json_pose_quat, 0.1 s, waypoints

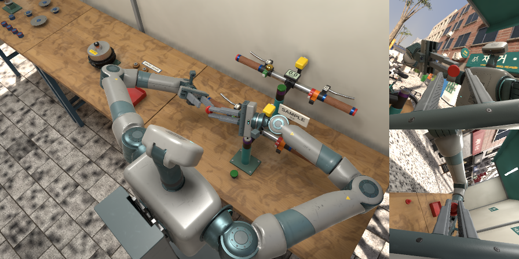R 380 175 340, -41 91 -9, 41 28 87, 15. L 397 235 313, -28 -86 43, -69 49 53, 50. Base. Camera -108 -372 1279, 34 47 -82, 73 -68 -9
{"right": {"position": [0.380, 0.175, 0.340], "rotation": [0.306, -0.031, -0.738, -0.600], "gripper": 0.015}, "left": {"position": [0.397, 0.235, 0.313], "rotation": [0.803, 0.434, -0.315, 0.261], "gripper": 0.050}, "base": [0.000, 0.000, 0.000]}

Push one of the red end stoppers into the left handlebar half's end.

{"right": {"position": [0.380, 0.174, 0.341], "rotation": [0.309, -0.033, -0.739, -0.597], "gripper": 0.000}, "left": {"position": [0.388, 0.208, 0.325]}, "base": [0.000, 0.000, -0.001]}
